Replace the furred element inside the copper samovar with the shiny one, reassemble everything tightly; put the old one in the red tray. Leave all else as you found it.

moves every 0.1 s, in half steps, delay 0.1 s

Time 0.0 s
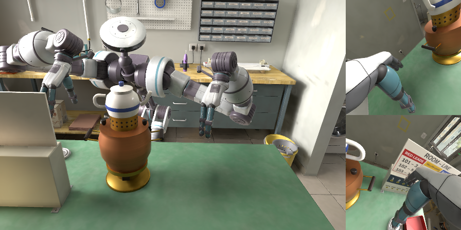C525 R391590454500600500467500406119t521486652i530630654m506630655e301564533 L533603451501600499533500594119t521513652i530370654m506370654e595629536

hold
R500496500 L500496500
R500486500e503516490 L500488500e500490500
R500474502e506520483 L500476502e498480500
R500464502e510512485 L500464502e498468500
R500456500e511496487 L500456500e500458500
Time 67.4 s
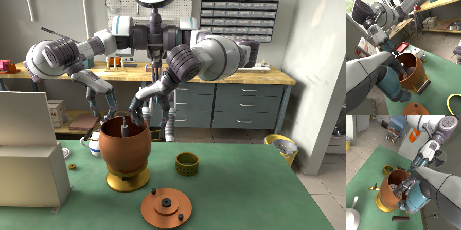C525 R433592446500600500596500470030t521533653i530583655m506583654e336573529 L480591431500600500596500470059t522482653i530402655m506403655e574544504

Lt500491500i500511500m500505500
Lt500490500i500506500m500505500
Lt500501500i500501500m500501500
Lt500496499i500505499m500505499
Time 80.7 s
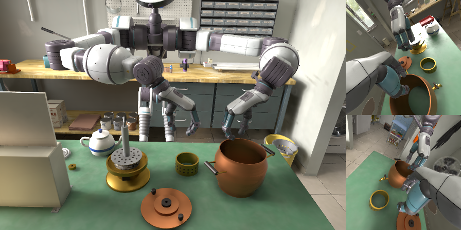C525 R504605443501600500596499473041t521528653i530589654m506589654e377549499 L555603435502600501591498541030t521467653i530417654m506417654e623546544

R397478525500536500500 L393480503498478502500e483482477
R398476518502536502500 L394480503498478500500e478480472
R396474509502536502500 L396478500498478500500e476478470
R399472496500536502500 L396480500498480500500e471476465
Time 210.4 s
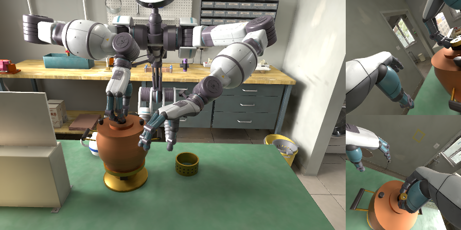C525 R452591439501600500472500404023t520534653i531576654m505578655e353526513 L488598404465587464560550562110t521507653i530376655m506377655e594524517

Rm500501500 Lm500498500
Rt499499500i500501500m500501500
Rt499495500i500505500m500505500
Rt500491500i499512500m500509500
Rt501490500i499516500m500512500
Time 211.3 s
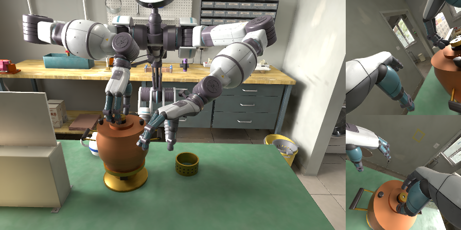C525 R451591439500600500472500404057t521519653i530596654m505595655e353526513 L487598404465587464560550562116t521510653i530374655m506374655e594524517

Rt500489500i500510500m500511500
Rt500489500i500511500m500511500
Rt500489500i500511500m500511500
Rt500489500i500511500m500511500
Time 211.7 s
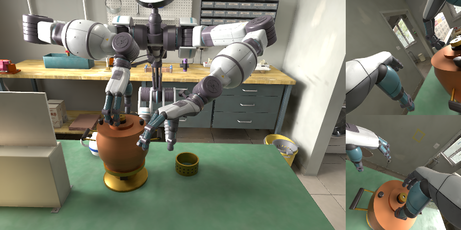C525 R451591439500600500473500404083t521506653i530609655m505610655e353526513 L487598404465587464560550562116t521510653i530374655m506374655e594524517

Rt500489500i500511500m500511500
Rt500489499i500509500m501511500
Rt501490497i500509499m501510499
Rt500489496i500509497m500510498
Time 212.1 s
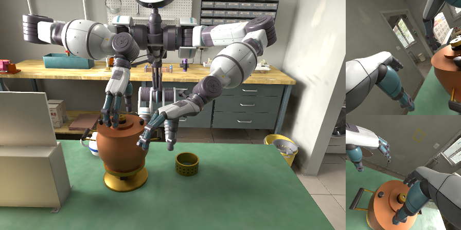C525 R451591439500600500473500404113t521491653i530624655m505624655e353526513 L487597404465587464560550562116t521510653i530374655m506374655e594524517

Rt500489495i500510495m500511496
Rt500489494i500513493m500510495
Rt500495496i500513493
Ri500510495
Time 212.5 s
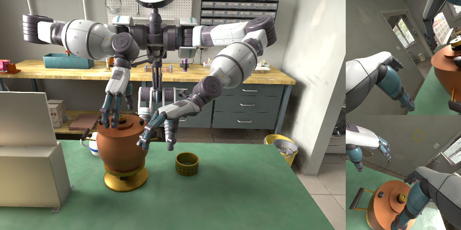C525 R451591439500600500473500404119t521478648i530633652m506637651e353526513 L487597404465587464560550562116t521510653i530374655m506374655e594524517

Rt501501500i500506496
Rt499501500
R500498500t501500500
Rt500499500
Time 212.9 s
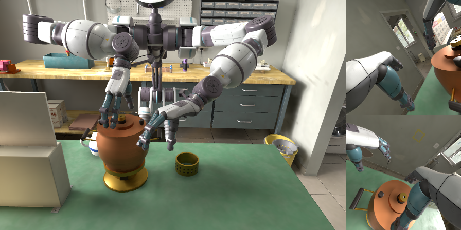C525 R451591439500600500473500404119t522477646i530638650m506640649e353526513 L487597404465587464560550562116t521510653i530374655m506374655e594524517

hold
R500492500 L503508505502500498500
R500476500e504482501 L509522515505500495500
R498462500 L516540529509498492500
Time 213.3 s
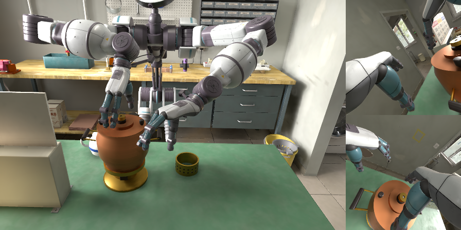C525 R451590439500600500473500404119t522476646i530638650m506640649e353526513 L488598404466587464560550562116t521510653i530374655m506373655e594524517

R493460505500498500500 L523556544512496489500
R476464513500492500500 L532568557516494487500
R453474522500484500500 L537568564518494486500
R429482533500476500500e419504563 L536566570517496484500
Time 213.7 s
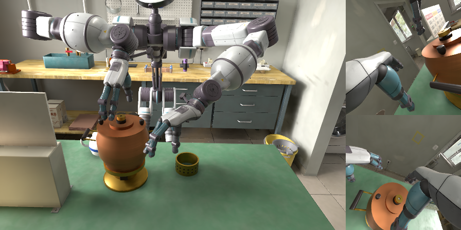C525 R450583440500600500475500403119t522476646i530638650m506640649e351522515 L493609412473592471562540567116t521510653i530374655m506373655e597524519

R412490538500472500500e409508577 L537562574519496484500
R405494544500468500500e404512591 L540556578519494484500
R403500544502468500500 L542550579519494484500e536512529
R405502544502468500500 L545550581519496484500e550540537
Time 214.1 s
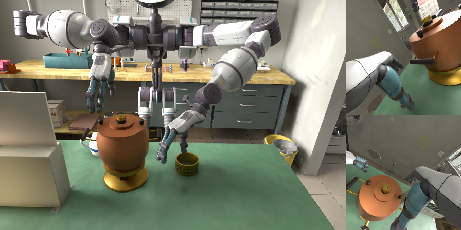C525 R433580447500600499493499400119t522476646i529638650m506640649e333524530 L501622427483597481563525574116t521510653i530374655m506373655e602523523

R405506544502466500500 L547550582519496484500e546542536
R407502543500466498500 L544544577518496486500e542536536
R408502541500470498500 L537544572516496487500e535534532
R420504536502474500500 L530544559512496489500
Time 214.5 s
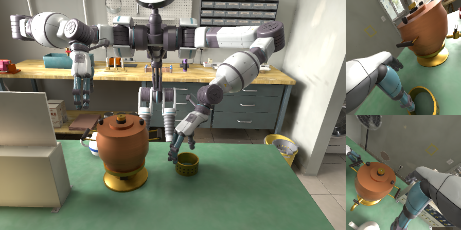C525 R414581456500600499517499402119t522476646i529638650m506640649e316530551 L511632444494600493562509578116t521510653i530374655m506373655e612531531

R442504526502480500500 L522538540509498492500
R466502513502488500500 L514526520
L505516507504500497500
R498502498
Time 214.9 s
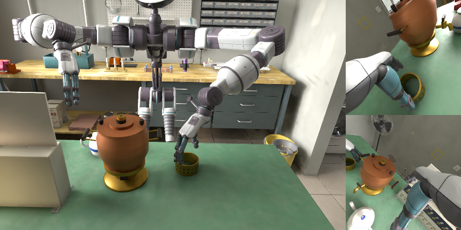C525 R401581462501600499532499405119t522476646i529638650m506640649e308534566 L516639454500600499561501580116t521510653i530374655m506373655e616536535

hold
hold
L498518500
L498536500
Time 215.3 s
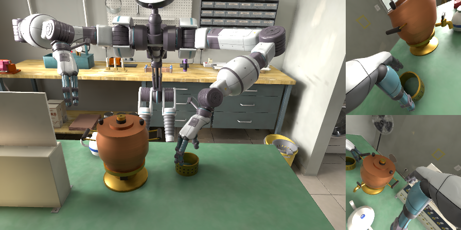C525 R401581462500600500532500405119t522476646i529638650m506640649e308534566 L516640454500600500561500580116t521510653i530374655m506373655e615536535

L498544500
L500536498
L500528500
L500522502
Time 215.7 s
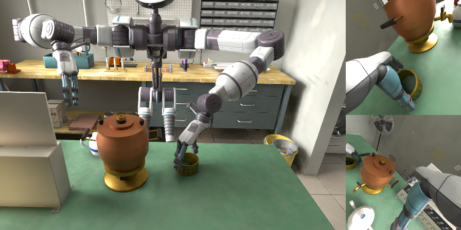C525 R401581462500600500532500405119t522476646i529638650m506640649e308534566 L516647454500600500561500580116t521510653i530374655m506373655e614540533

L500512500
hold
hold
hold
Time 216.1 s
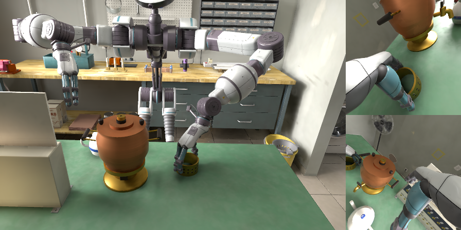C525 R401581462500600500532500405119t522476646i529638650m506640649e308534566 L516650454500600500561500580116t521510653i530374655m506373655e614542533

Lt500496500i500502500m500503500
Lt500494500i500503500m500505500
Lt500495500i500503500m500505500
Lt500495500i500504500m500505500
Lt500494500i500504500m500505500
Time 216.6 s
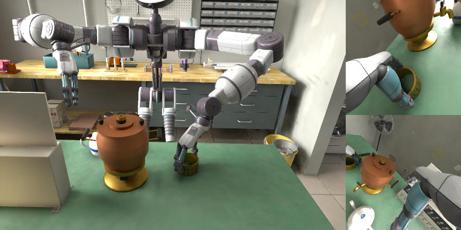C525 R401581462500600500532500405119t522476646i529638650m506640649e308534566 L516650454500600500561500580107t521505653i529377655m506378655e614542533

Li500503500m500505500
Lt500500501i500503500m500505500
Lt500502500i500503500m500505500
Li500503500m500499500
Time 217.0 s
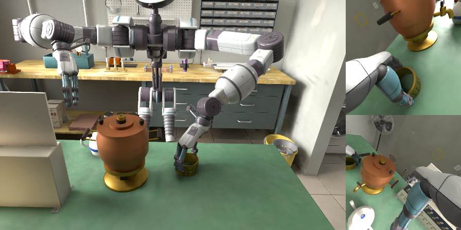C525 R401581462500600500532500405119t522476646i529638650m506640649e308534566 L516650454500600500561500580098t521501654i529382655m506384655e614542533

Lt500501500i500503500m500499500
Li500498500m500501500
Lt500484502i500508501m500507500
Lt501466500i500519501m500512499
Lt502454497i500528500m500515499
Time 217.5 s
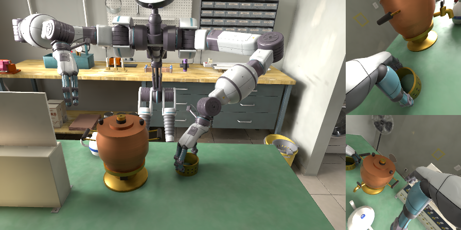C525 R401581462500600500532500405119t522476646i529638650m506640649e308534566 L516650454500600500561500580094t521500654i529385655m506386655e614542533

R503508505 L500498500m500516499e498492498
R509522516500504500500 L500494500i499528499
R516542531500506500500 L500482500
R524564546500508500500 L498468500
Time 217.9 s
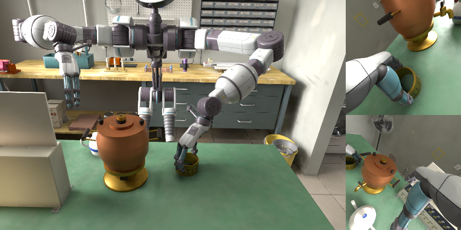C525 R402584464500600500530500405119t522476646i529638650m506640649e308534566 L516650454500600500561500580092t522498654i530385655m505386655e614541533

R529578555500510500500 L496444499
R532586557500512500500e498518502 L491418498e506454511
R531590553500512500500e501518496 L487396496500498500500e502442510
R528594549500512500500e502522491 L483388495e502440512
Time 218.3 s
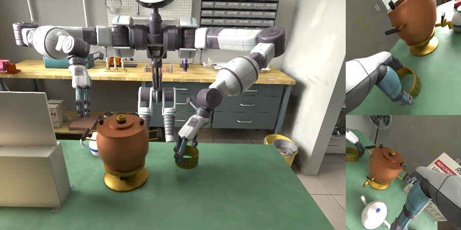C525 R408600475500600500523500403119t522476646i529638650m506640649e307539568 L515637453500600500560500580092t522498654i529386655m505386655e615536534

R526598546500510500500e504528487 L481390498e498442511
R522592540500510500500 L481386496e496442509
R516580531500508500500 L481384496e493446507
R510562520 L478382494500498500500e494444509
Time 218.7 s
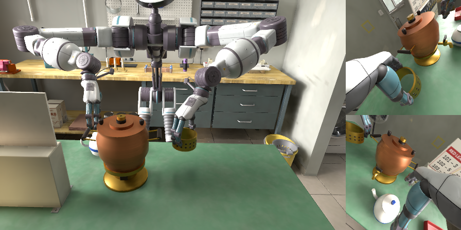C525 R413619484500600500516500401119t522476646i529638650m506640649e308544565 L511615453500600500560500580092t522498654i529386655m505386655e615525536

R506538509 L475382495e489446506
R502514502500500500500 L470380494500498500500e484444503
L466390493e479450496
L457388488e472446491
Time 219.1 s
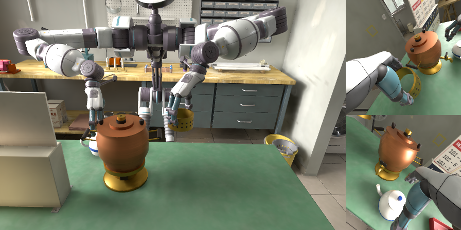C525 R414626485500600500514500401119t522476646i529638650m506640649e309547563 L506592452500600500559500581092t522498654i529386655m505386655e613514538

L444400487500498500500e459448480
L430412486e447450470
L415430482500498500500e435454460
R498500500 L404456478t500458496m501516498e425464450
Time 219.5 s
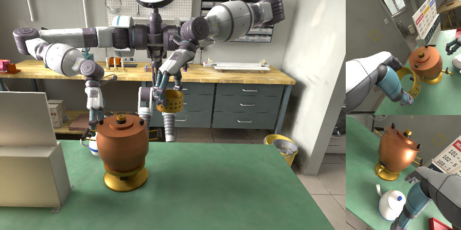C525 R414626485500600500515500401119t522476646i529638650m506640649e309547563 L494572449500600500558500582092t522498654i529386655m505386655e605503534

L393480476500498500500e417474443
L389494473e409478441
L389510475e405486442
L391520475e403494444
